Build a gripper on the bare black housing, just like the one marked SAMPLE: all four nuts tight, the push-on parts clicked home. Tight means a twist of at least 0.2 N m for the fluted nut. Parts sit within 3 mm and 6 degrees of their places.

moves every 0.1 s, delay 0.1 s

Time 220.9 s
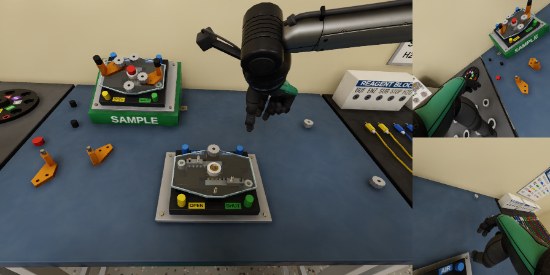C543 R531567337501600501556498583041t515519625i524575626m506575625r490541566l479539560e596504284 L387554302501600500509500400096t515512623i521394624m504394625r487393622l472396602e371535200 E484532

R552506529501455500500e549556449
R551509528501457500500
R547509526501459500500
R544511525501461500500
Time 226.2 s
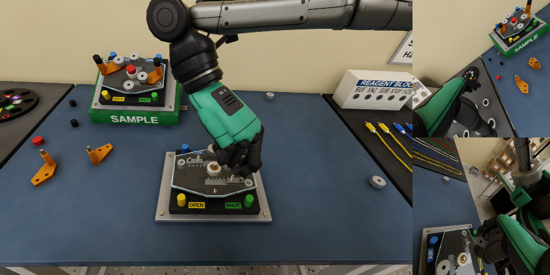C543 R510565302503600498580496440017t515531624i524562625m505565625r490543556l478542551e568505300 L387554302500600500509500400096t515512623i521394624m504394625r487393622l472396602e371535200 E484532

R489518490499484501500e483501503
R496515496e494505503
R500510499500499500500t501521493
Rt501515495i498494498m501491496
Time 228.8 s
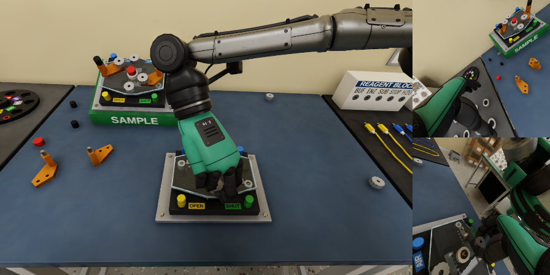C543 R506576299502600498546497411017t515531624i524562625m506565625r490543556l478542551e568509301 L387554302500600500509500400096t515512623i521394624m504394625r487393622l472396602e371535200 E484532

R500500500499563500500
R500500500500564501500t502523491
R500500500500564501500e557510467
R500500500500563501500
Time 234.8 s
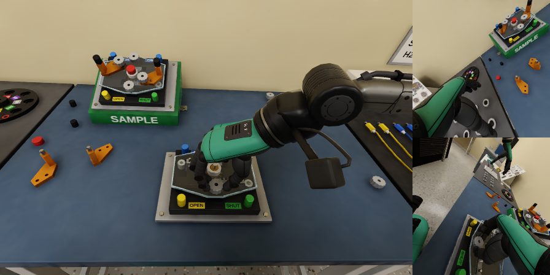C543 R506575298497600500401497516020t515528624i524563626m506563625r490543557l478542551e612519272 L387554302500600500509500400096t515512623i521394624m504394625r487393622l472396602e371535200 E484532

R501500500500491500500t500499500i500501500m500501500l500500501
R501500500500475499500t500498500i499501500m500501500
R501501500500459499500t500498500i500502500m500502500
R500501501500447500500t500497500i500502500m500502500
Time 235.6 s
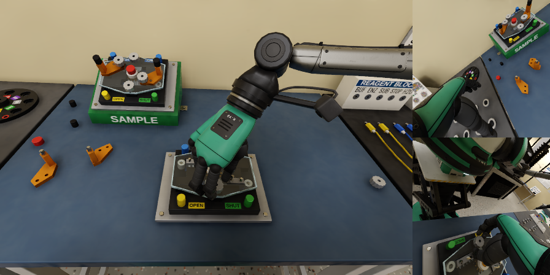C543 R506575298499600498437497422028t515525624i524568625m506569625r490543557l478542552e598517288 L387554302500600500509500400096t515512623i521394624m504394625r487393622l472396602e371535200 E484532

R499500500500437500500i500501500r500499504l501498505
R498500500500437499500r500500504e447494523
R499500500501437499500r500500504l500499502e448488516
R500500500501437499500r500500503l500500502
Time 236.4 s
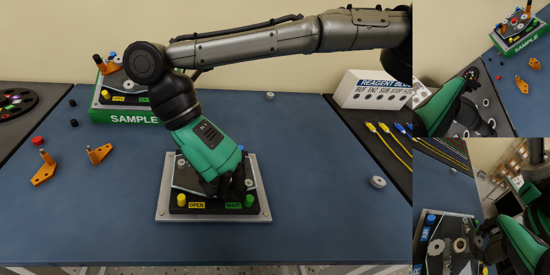C543 R505575298502600497589497454030t515524624i524569625m506569625r490542564l478540558e561509303 L387553302500600500509500400096t515512623i521394624m504394625r487393622l472396602e371535200 E484532

Rr500499501
Rl500499501
Rr500499501
hold
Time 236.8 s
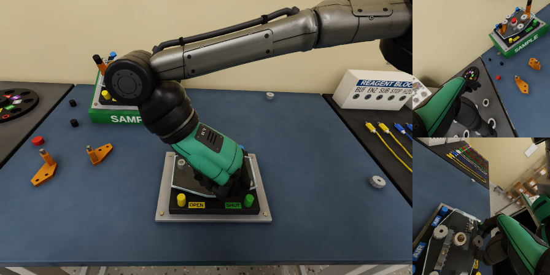C543 R506575298503600499597497474030t515524624i524569625m506569625r490541565l478539559e558506302 L387554302500600500509500400096t515512623i521394624m504394625r487393622l472396602e371535200 E484532

hold
hold
R499500500
hold
hold
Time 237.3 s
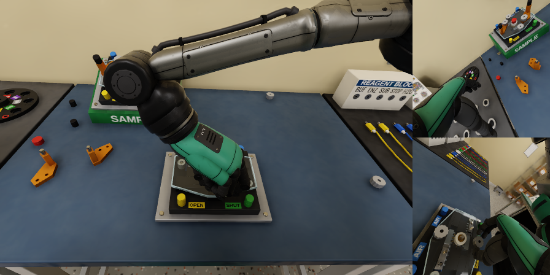C543 R505575298503600499597497474030t515524624i524569625m506569625r490540566l478539559e558506302 L387554302500600500509500400096t515512623i521394624m504394625r487393622l472396602e371535200 E484532

hold
Rt500503500i500497500m500497500
R501499500500502500500t500505500i500495500m500496500
R501499500500504500500m500496500
R500500500500509500500t500505499
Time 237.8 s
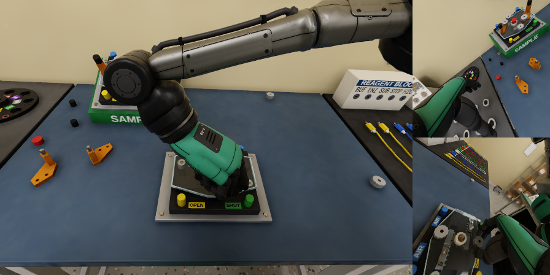C543 R505575298503600499596497473023t515528624i524566625m506566625r490540566l478539559e558506302 L387554302500600500509500400096t515512623i521394624m504394625r487393622l472396602e371535200 E484532

R500500500500521500500t501517495i499493498m500493497r500500498l501501498e503501500
R500500500500535500500t503527490i498487496m500488495r500500497
R501500500500548500500m500488495l501501497e518504499
R501500500500557501500t503523492i498487496r500500497e528505497
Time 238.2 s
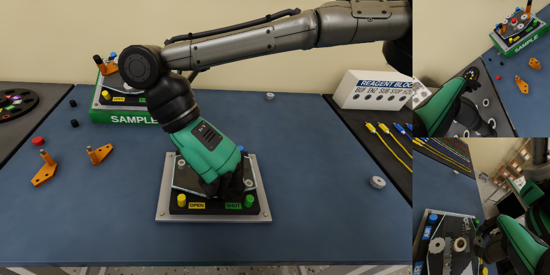C543 R505575299503600499580497441018t515531624i524565625m506565625r490541564l479540558e560507302 L387554302501600500509500400096t515512623i521394624m504394625r487393622l472396602e371535200 E484532

R501499500500562501500t503521493i498488496m500490496r500500497l501500498e537503493
R501499500499563501500t503518494i498490497m500491497l500500498
R501499500499563501500t502516495i498492498m500493498r500500497l500500498
R502500500500563500500t502514496i498493498m499494498l500500498
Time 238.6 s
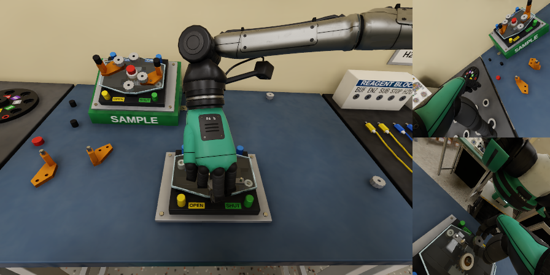C543 R505575299501600497507497400019t515530624i524565625m506564625r490540561l479540555e573509300 L387554302501600500509500400096t515512623i521394624m504394625r487393622l472396602e371535200 E484532

R502500499500563500500t501512497i499494498r500501497l500501498
R501500499500563500500t501510497m500495498l500501498
R501500499500563501500r500501498l500501498
R501499499500562501500r500501498
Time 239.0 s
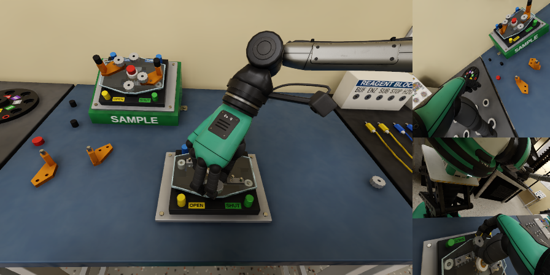C543 R506575299499600497426498433019t515530624i524565625m506564625r490541557l478541552e595513289 L387554302501600500509500400096t515512623i521394624m504394625r487393622l472396602e371535200 E484532

R500499499500556501500t501512497l500501499
R499499499500549501500t502514496i498492498m500493498r500501499
R499499499501540501500t502515496
R499499499501523500500r499501500
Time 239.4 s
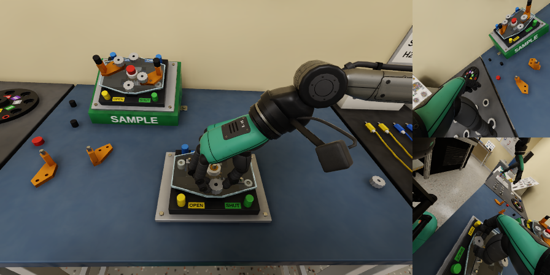C543 R505575298497600498400497502019t515529624i524564625m506564625r490542556l478542551e610518275 L387554302500600500509500400096t515512623i521394624m504394625r487393622l472396602e370535200 E484532

R499499499501508500500t502514496i499493498m499495498
Rt502513497i499495499
Rt502512497i499496499m500496498
Rt502508498i499497499m500498499
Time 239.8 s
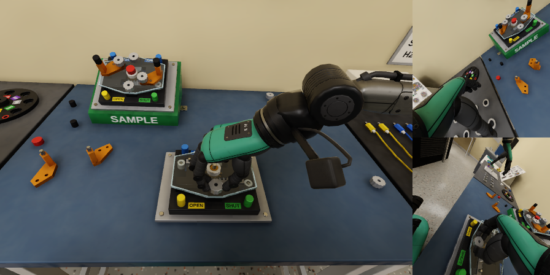C543 R505575298496600499401496516020t515529624i524564625m506564625r489543556l478542551e612519272 L387554302500600500509500400096t515512623i521394624m504394625r487393622l472396602e370535200 E484532

R499499500500497499500t500502500i500499500m500499500
R500500500500490499500t500499500i500501500m500501500
R501500501501474499500t500499500m500502500
R501501501501459499500t500499500i500502500m500502500
R500501501500447500500t500498500i500503500m500503500
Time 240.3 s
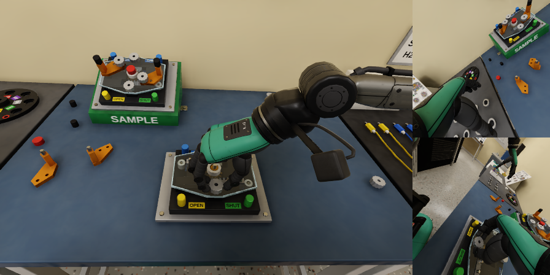C543 R506575298497600499400497500023t515527625i524565625m506565625r489543556l478542551e610519274 L387554302500600500509500400096t515512623i521394624m504394625r487393622l472396602e371535200 E484532

R499501501500441500500t500497500i500503500
R499500501500438500500e456494540
R499499500500437500500m500501500r501498503l501498502e450492539
R499499500500437500500m500501500r500498506l500499503
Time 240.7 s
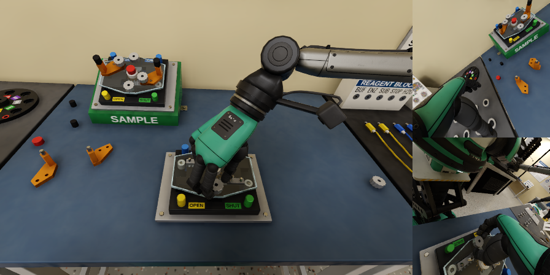C543 R506575298498600498430497429028t515525625i524569625m506568625r489543556l478542551e597517288 L387554302500600500509500400096t515512623i521394624m504394625r487393622l472396602e371535200 E484532

R499500500500437500500r500500505l501498506e445496529
R499500500500436499500r500500503l500499504e446495523
R499500500501436499500r500500502l500500502e448489516
R500500499502437499500r500500502l500500502e453488510
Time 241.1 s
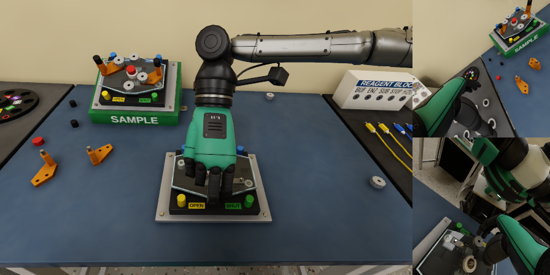C543 R505575298499600496511496401029t515524625i524569625m506569625r490541562l478539556e577515300 L387554302500600500509500400096t515512623i521394624m504394625r487393622l472396602e371535200 E484532

R501500500502437499500r500500502e462489505
R501499500502436499500r500500502e468483500
R500499500502442499500l501500501e475475495
R500499500502464498500r500499501l501500501
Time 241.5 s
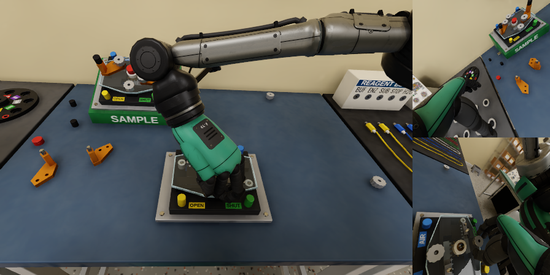C543 R505575298501600497584497446029t515524625i524569625m506569625r490541564l478539558e561510303 L387554302500600500509500400096t515512623i521394624m504394625r487393622l472396602e371535200 E484532

R500499500501486499500r500499501
R501501501
R501500501r500500501
hold
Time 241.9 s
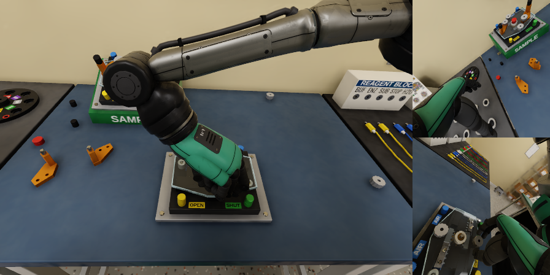C543 R505575298503600499597497476029t515524625i524569625m506569625r490540565l479539559e558505302 L387554302500600500509500400096t515512623i521394624m504394625r487393622l472396602e371535200 E484532

Rt500501500
Rt500506500i500495500m501496500
R500500500500501500500
R500500500500503500500t500502500i500498500m500498500
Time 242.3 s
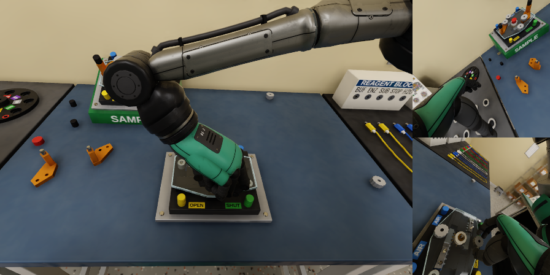C543 R505575298503600499597497475027t515526625i524568625m506568625r490540566l479539559e558505302 L387554302500600500509500400096t515512623i521394624m504394625r487393622l472396602e371535200 E484532

R500500500500506500500t501509498i499496499m500497499r500500499
R500500501500516500500t502518494i499492497m499492497r500500497l500500497e502501500
R501500501500529500500t503521493i499490497m499491496
R501499501500544500500t503518494r500500497e514502499
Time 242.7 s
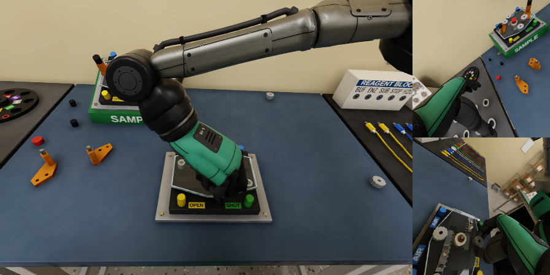C543 R505575298503600499594497465020t514530624i524565625m506565625r490540565l479539558e558506302 L387554302500600500509500400096t515512623i521394624m504394625r487393622l472396602e371535200 E484532

R501499500500555500500i498490497m500492497r500500497l501501498
R502499500500561500500l501501498e533504495
R502499500499563500500t503516495r500500497l501501498e542504491
R501499500499563501500t503516495i498492498m500494498l500500498
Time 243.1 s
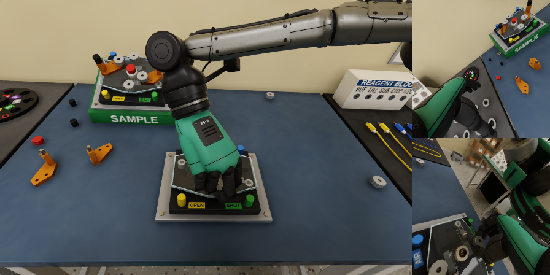C543 R505575298502600498548497412018t514531624i524565625m506564624r490540561l479540555e567507301 L387554302500600500509500400096t515512623i521394624m504394625r487393622l472396602e371535200 E484532

R501499499500563501500t503515496r500501497l500500498e554514483
R501499499500563500500t503514496l500500498
R501499499500563500500r500501498l500501498
R501500499500563501500t503513496i499493498m500495498r500501498
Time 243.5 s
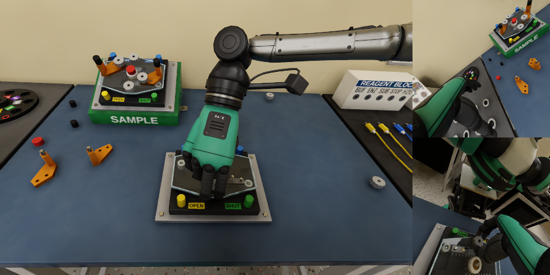C543 R505575299500600497462497408019t514530624i524565625m506564624r490541558l479541553e587512294 L387554302500600500509500400096t515512623i521394624m504394625r487393622l472396602e371535200 E484532

R501500499500563501500t503512497m500496499
R500499499500559501500r499501499
R499499499500552501500t502511497r499501499
R499499499500545501500i499494498
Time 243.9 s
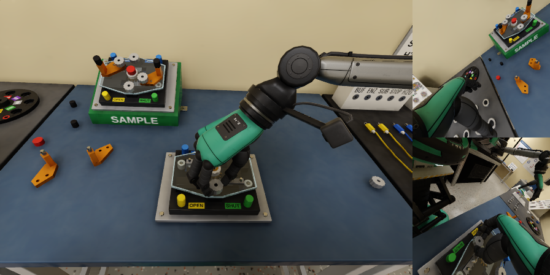C543 R506575299498600498405498470019t514530624i524565625m506564625r490542556l478541551e606517279 L387554302501600500509500400096t515512623i521394624m504394625r487393622l472396602e370535200 E484532

R499498499500530501500t502511497m500497499e510501485
R499498499500514500500t503510497i499495499
Rr500501500
R499499500t504511497i499496499
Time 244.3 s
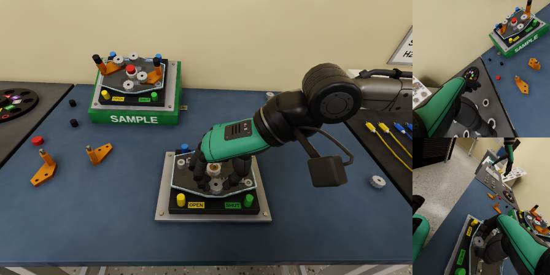C543 R505575298496600500401496514019t513529624i524564625m506564625r490542556l478541551e611518272 L387554302500600500509500400096t515512623i521394624m504394625r487393622l472396602e370535200 E484532

Rt503510498i499497499m500498499
R499499500500498500500t501504500i500499500m500499500
R500500500500495500500t499500500i500501500m500501500r500499500
R500500500500481499500t500499500m500502500e495502509
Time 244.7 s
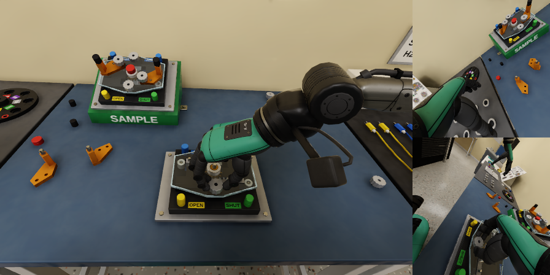C543 R505575298496600500401496514020t514528625i524564625m506564625r490543556l478541551e611518272 L387553302500600500509500400096t515512623i521394624m504394625r487393622l472396602e370535200 E484532

R501501501500464498500t500499499i500502500m500503500
R500501501500451499500t500498500i500502500m500503500
R500501501500443500500t500498500i500503500m500503500
R499500501500439500500t500498500m500501500e459493539
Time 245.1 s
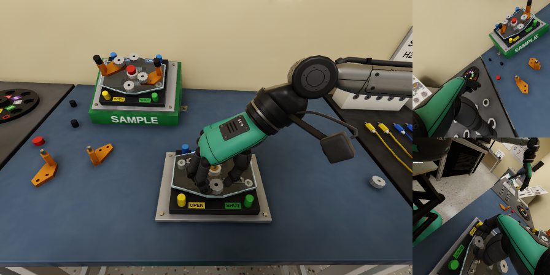C543 R506575298498600499404498472025t514526624i524566625m506567625r490542556l478541551e607518279 L387554302500600500509500400096t515512623i521394624m504394625r487393622l472396602e371535200 E484532

R499499500500437500500m500501500r500499502l500499502
R499499500499437500500t501499500i500501500r500499504l500499503e447493536
R499500499499437499500
R499500500500436499500m501501500r500499506l501499505e446495525
